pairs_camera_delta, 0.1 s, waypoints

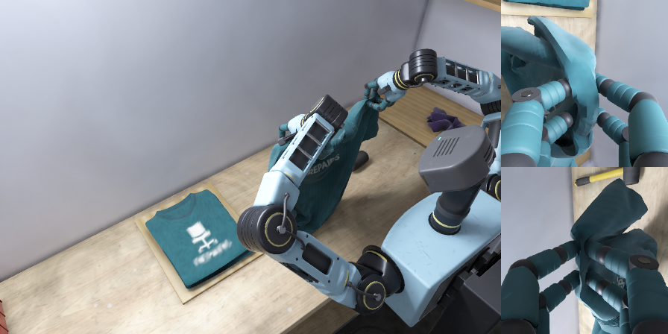R 379 -210 1183, -30 22 93, 48 88 -6, 0, tips 18 -10 129, 19 6 128, -19 7 128, -19 -9 129. L 109 -71 1064, -30 22 93, -47 -88 5, 0, tips 19 9 129, 19 -6 129, -19 -7 129, -19 9 130. Base. Camera 2049, -5 -71 -71

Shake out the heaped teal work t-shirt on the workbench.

R: position x=+1 y=-5 z=-2 rotation rx=+0.4 ry=-0.1 rz=+0.1 thumb thumb_x=+1 thumb_y=+19 thumb_z=-10 index index_x=+0 index_y=-25 index_z=-17 middle middle_x=+0 middle_y=-26 middle_z=-18 ring ring_x=+0 ring_y=+28 ring_z=-18 | L: position x=-3 y=-4 z=-4 rotation rx=+0.2 ry=-0.4 rz=+0.3 thumb thumb_x=+0 thumb_y=-20 thumb_z=-11 index index_x=+0 index_y=+29 index_z=-20 middle middle_x=+0 middle_y=+29 middle_z=-20 ring ring_x=+0 ring_y=-31 ring_z=-21 | base forward=-1 left=+1 turn_left=+0.0
